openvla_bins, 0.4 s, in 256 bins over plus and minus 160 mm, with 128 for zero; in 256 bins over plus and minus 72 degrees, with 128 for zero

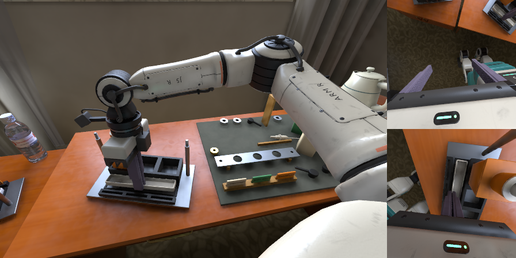R -145 147 449, 0 87 50, 12 -50 86, 2. L -367 101 -24, 0 79 61, 83 -34 44, 128. Base. Head -34 37. Camera 432, 0 -79 -61

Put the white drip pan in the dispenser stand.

127 130 129 128 127 129 0 128 128 128 128 128 128 255 128 128 128 128 128
